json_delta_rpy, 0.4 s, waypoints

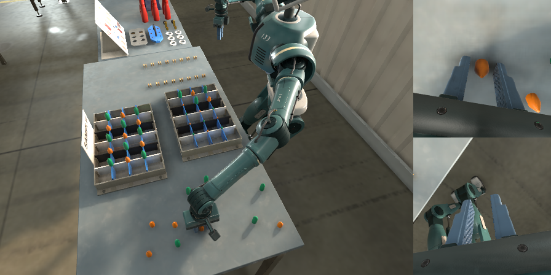R 267 -358 171, 0 0 -100, -38 -93 0, 24. L 403 684 16, 0 0 -100, 97 25 0, 32. Base. Camera 398 1015 898, -3 -65 -76, -100 4 0

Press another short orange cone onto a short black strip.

{"right": {"position": {"x": -0.1, "y": 0.0, "z": -0.1}, "rotation": {"roll": 0.4, "pitch": 0.3, "yaw": 0.0}}, "left": {"position": {"x": -0.1, "y": 0.0, "z": 0.5}, "rotation": {"roll": -0.2, "pitch": 0.0, "yaw": 0.5}, "grip": 0.00}, "base": {"forward": 0.0, "left": 0.1, "turn_left": 0.0}}
